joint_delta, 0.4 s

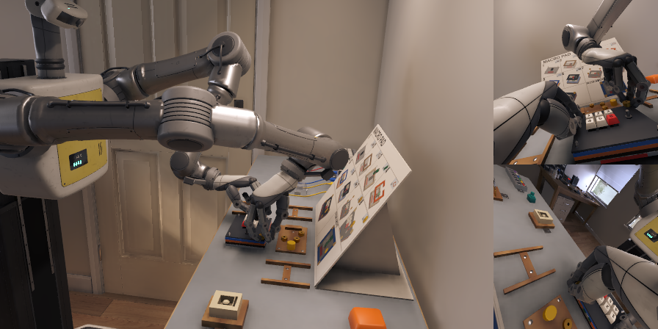R joints 96 22 -106 48 -58 108 8, 621 -71 43, 1 -2 -100, -85 -52 0, 3, tips 18 46 133, 26 56 136, 10 75 137, -11 45 62. L joints 111 24 -126 129 -163 92 -9, 575 49 36, 57 -29 -77, -82 -21 -53, 0, tips 19 -52 130, 25 -62 135, 7 -64 135, -11 -45 64. Torso joints 649. Base. Camera 708 -916 481, -16 94 -30, 98 18 2

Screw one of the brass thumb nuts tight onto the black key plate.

R501501497496513498501508t498490501i501511502m497492498r500500506 L493497499493496490501500t498508503i499503499m500504499r500500500 B500500500
